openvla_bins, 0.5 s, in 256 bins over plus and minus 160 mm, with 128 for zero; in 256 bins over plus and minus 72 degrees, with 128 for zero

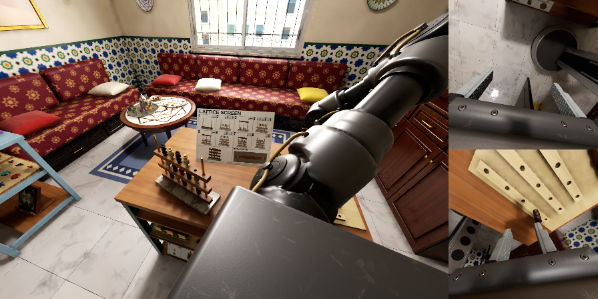R 355 150 611, 21 89 41, 76 -41 50, 43. L -329 284 227, 0 77 64, 96 17 -20, 110. Base. Head -62 40. Camera 1442, 0 -77 -64

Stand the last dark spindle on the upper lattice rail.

175 165 141 128 128 128 100 128 128 128 128 128 128 255 128 128 128 128 128
